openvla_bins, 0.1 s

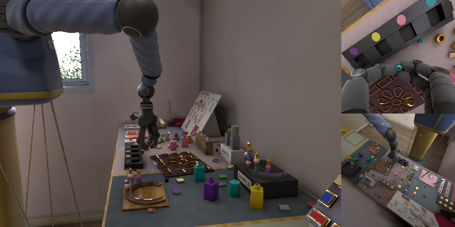R -103 159 1211, 2 99 15, 43 -15 89, 3, tips 0 -14 158, 15 14 160, -15 10 159. Camera 393, -1 -99 -15

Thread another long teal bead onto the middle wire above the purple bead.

127 126 109 128 138 131 2 128 128 128 128 128 128 128 128 128
